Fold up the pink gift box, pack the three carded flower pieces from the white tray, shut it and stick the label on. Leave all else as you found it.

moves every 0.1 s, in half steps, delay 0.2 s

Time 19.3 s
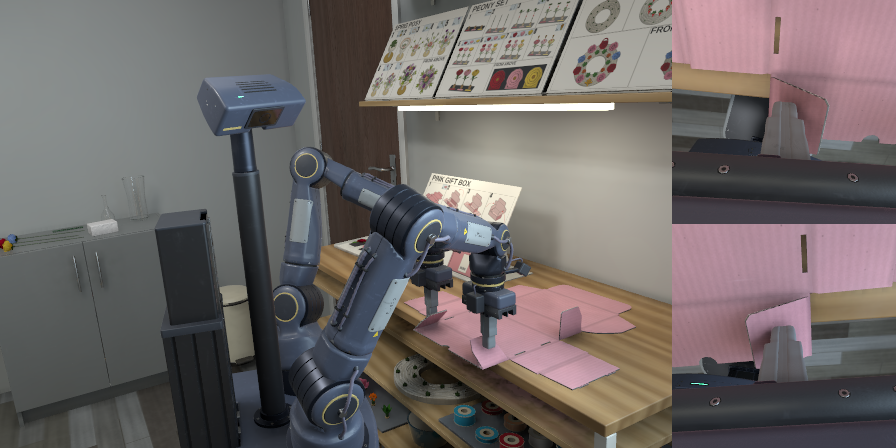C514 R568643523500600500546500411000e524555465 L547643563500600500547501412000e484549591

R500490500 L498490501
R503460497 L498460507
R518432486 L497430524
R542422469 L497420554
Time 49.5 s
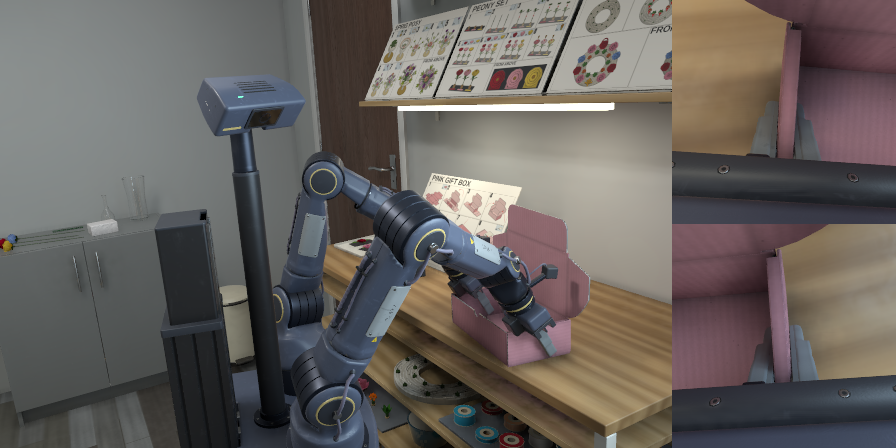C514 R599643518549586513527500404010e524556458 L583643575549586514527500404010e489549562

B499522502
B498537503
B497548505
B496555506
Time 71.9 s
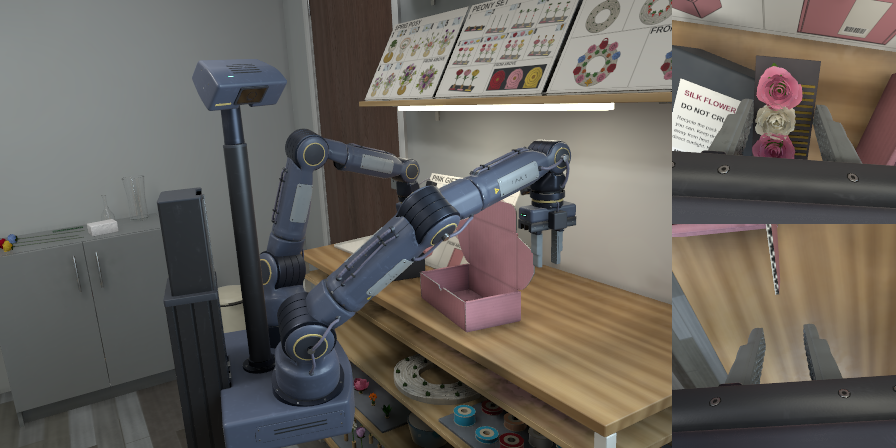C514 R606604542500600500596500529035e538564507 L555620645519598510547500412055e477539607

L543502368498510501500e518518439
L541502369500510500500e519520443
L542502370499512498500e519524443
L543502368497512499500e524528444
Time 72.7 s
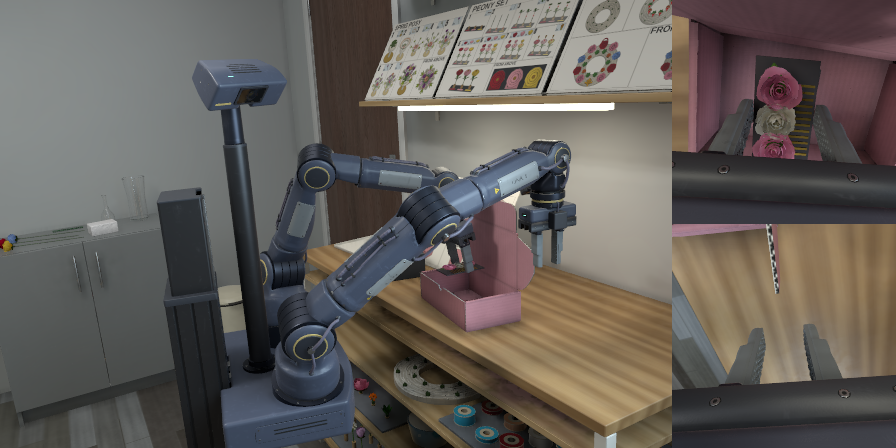C514 R606604542500600500596500529035e538563507 L575621585520598507532501405055e485549581

L518544439497506499500e526530470
L508562474
L501574496
L499568503
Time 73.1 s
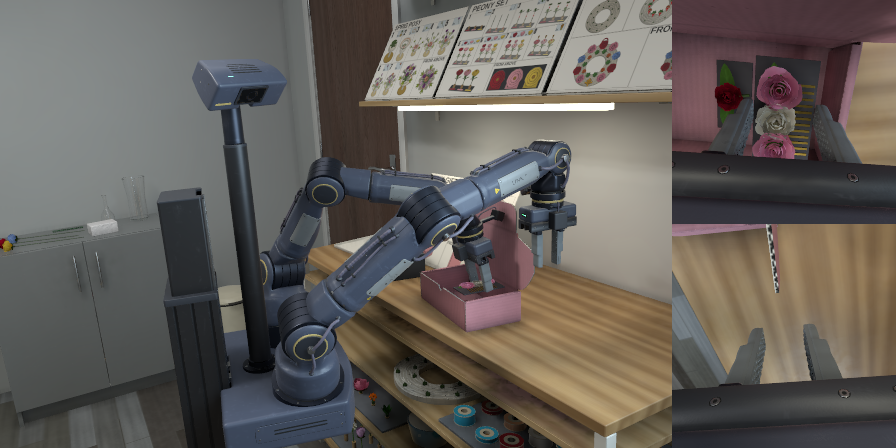C514 R606604542500600500596500529035e538563507 L579632573520598506529500404055e490556574

L499554503
L498538501
L498524501
L496512501
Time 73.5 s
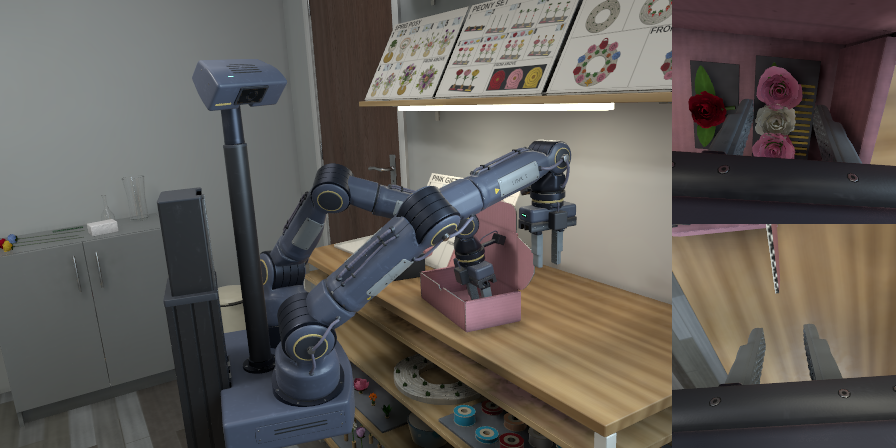C514 R606604542500600500596500529035e538563507 L579643573520598506529499404055e493559572

hold
hold
hold
hold
hold
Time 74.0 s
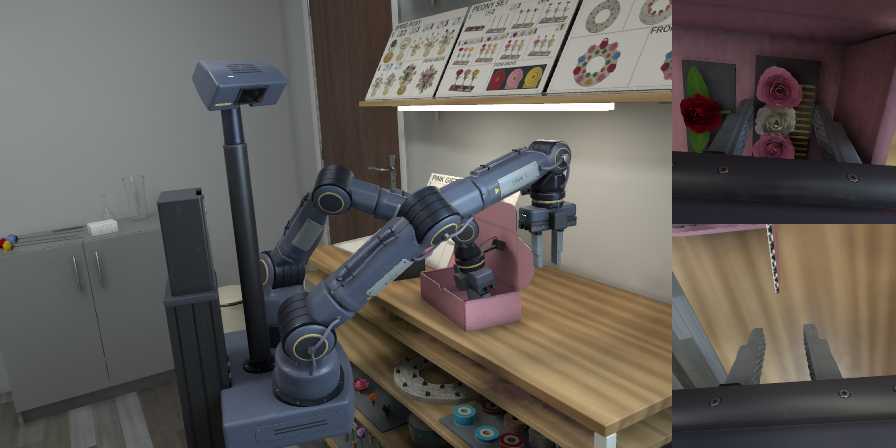C514 R606604542500600500596500529035e538563507 L579644573520598506529499404055e493559572

L499498503
L499500504
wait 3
L496498501500500500510
L498498501500500500508
L498498501
hold
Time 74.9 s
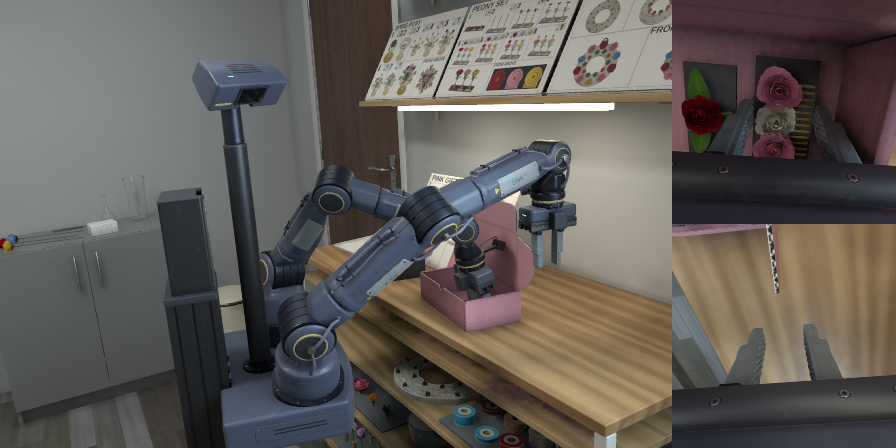C514 R606604542500600500596500529035e538563507 L579645574520598506529499404055e493559572

hold
hold
L498480501
L498450501
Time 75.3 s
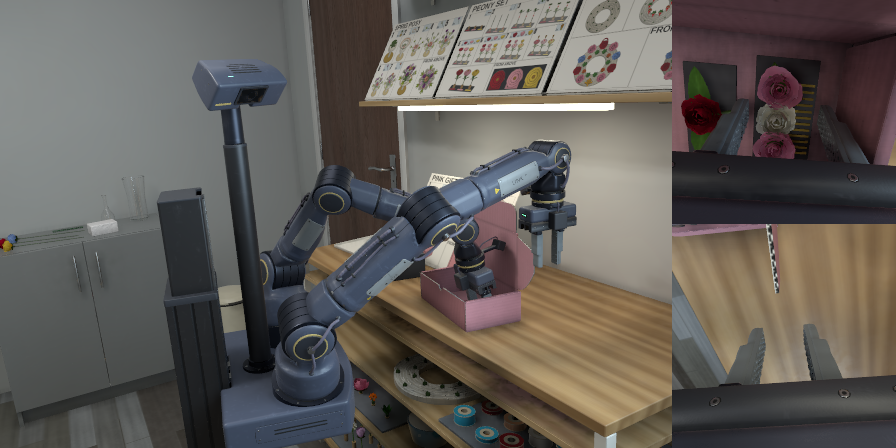C514 R606604542500600500596500529035e538563507 L579644574520598506529500404063e493559572

L497420503e484484509
L497402505
L491410530
L481442576501498497500
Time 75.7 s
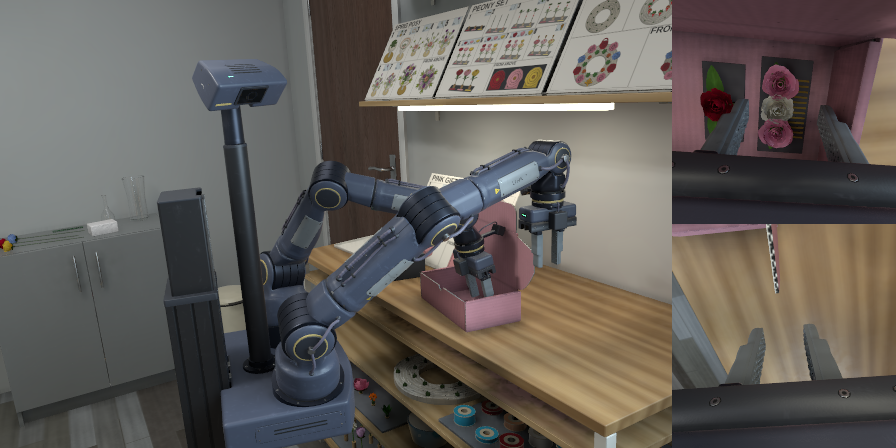C514 R606604542500600500596500529035e538564507 L579630574520598506529499404063e490556574

L474474612501494497500
L470490626503494497500e480466547
L469496630503494497500e482470548
L468498633501494497500e484474554
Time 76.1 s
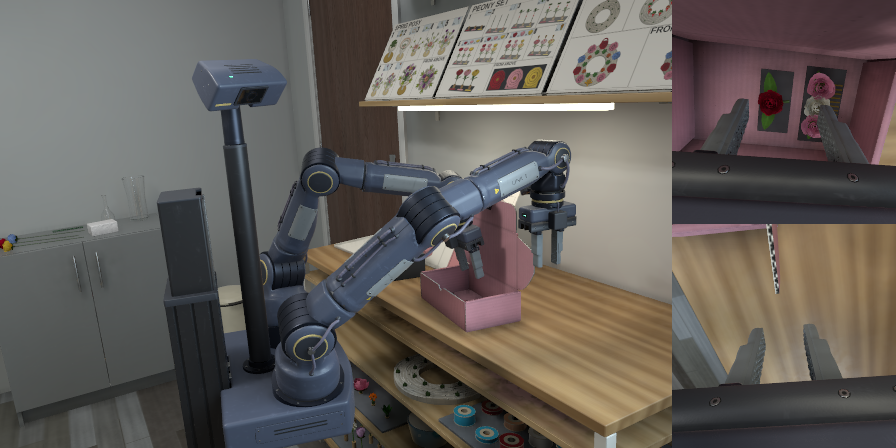C514 R606604542500600500596500529035e538564508 L574622598522597508532500405063e485548584

L469498628501496497500e488478554
L467496631503496497500
L469496630503494495500
L470498628503494495500
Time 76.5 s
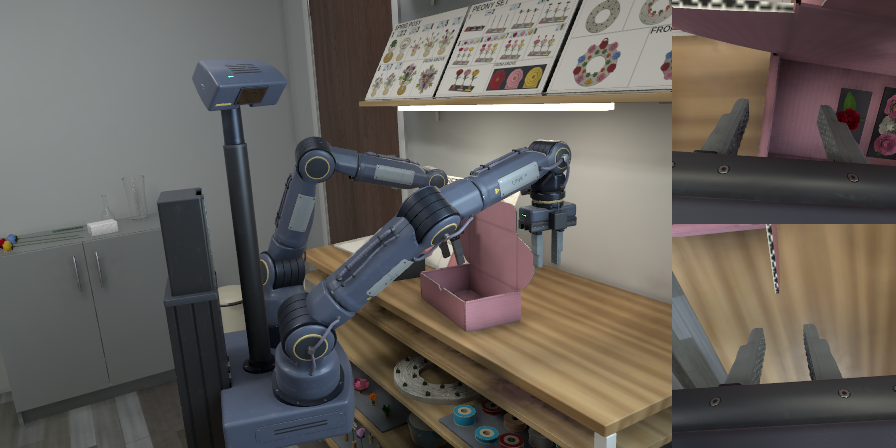C514 R606604542500600500596500529035e538563507 L568621623524597509535500406063e482542597

L469498628503494497500
L469498628501494497500e504496556
L469498630501494497500e507500554
L470496632503494497500e509504558
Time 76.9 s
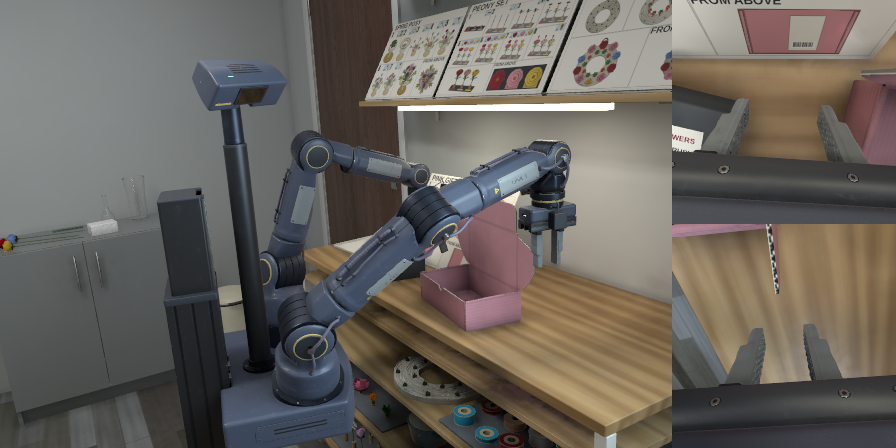C514 R606604542500600500596500529035e538563507 L562621650526596511539500408063e481540610

L469496630503496497500e509506560
L470498626503496497500e513510559
L469498628503494495500e516514560
L469498628503494495500e520518561
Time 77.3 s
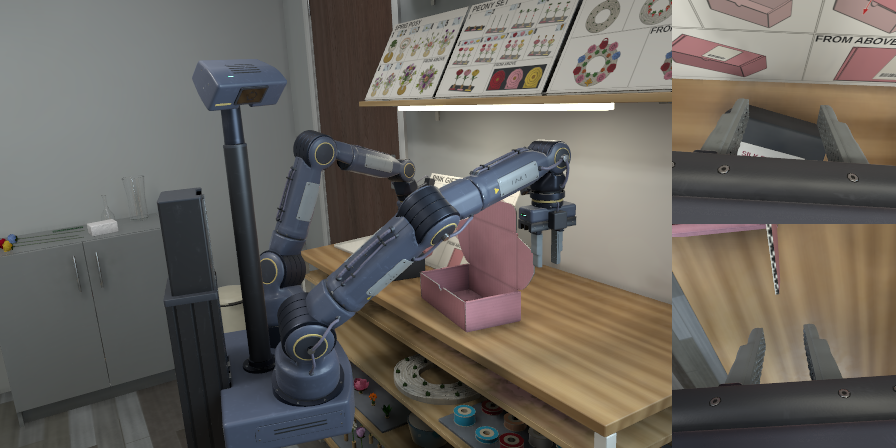C514 R606604542500600500596500529035e538563507 L555621682528595514543501410063e482541623

L470498628503494495500e525524563
L472500625503494497500
L472504631503494497500
L473508629503494495500
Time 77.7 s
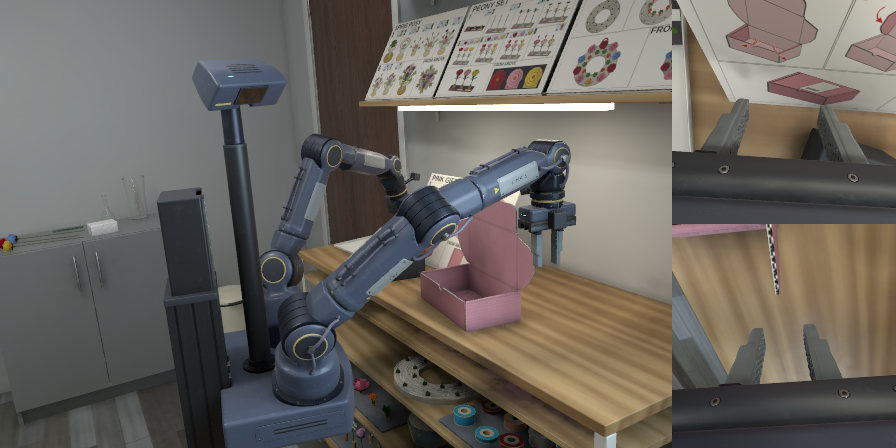C514 R606604542500600500596500529035e538564507 L550621711530594516547501411063e487546637

L475514628504492492500
L477520630504490492500
L481522616504490492500e525566576
L486518593504490494500
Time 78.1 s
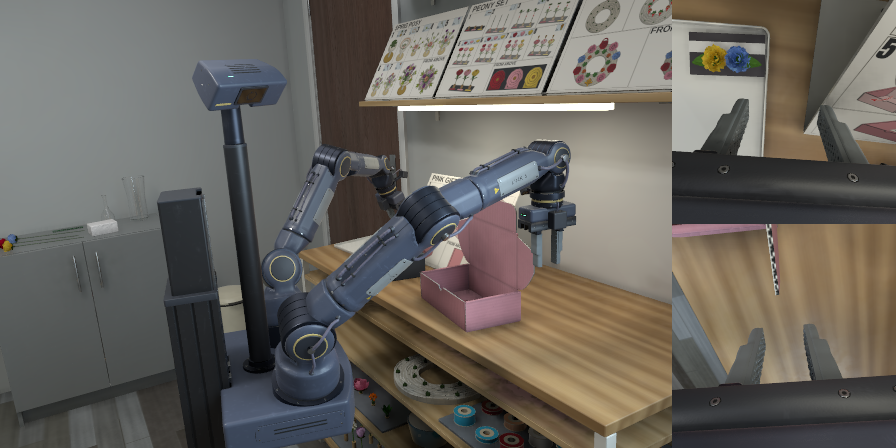C514 R606604542500600500596500529035e538563507 L545625738533592520552500414063e492557654

L492510559503494495500
L495504525
hold
hold
